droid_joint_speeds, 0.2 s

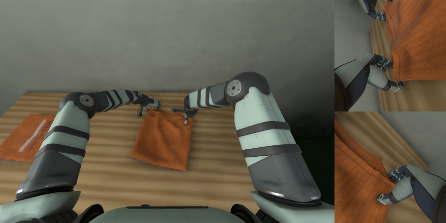R joints 112 -1 24 86 33 -3 18, 561 -122 19, -20 7 -98, 91 -35 -21, 58, tips 13 4 104, 17 75 105, 3 75 105, -11 75 102. L joints 97 13 35 62 3 -16 -95, 650 94 18, 29 14 -94, -30 95 5, 54, tips 13 -7 105, 17 -74 105, 3 -74 105, -11 -73 102. Torso joints 728. Base. Head 0 52. Camera 131 0 654, 61 0 -79, 0 -100 0

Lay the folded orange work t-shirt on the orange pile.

[0.05, 0.01, 0.01, 0.05, 0.01, 0.00, 0.01, 0.28, 0.000, 0.000, 0.000, 0.000, -0.002, 0.005, 0.000, -0.002, 0.005, 0.000, 0.000, 0.000, 0.17, 0.04, 0.06, 0.22, 0.17, 0.17, 0.24, 0.30, -0.005, 0.061, 0.000, 0.000, -0.030, -0.005, 0.000, -0.011, 0.000, 0.000, -0.019, 0.000, 0.000, 0.000, 0.000, 0.00, 0.00, 0.00]
